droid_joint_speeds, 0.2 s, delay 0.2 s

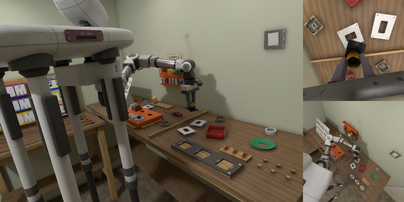R joints -20 112 93 112 70 79 -163, 603 -274 131, 1 0 -100, -96 29 -1, 33. Torso joints 643. Base. Camera -395 -673 465, 80 54 -26, 53 -84 -13

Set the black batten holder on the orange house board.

[-0.92, -0.18, -0.23, 0.51, 0.15, 0.10, -0.02, 0.81, 0.001, 0.000, 0.000, 0.00]
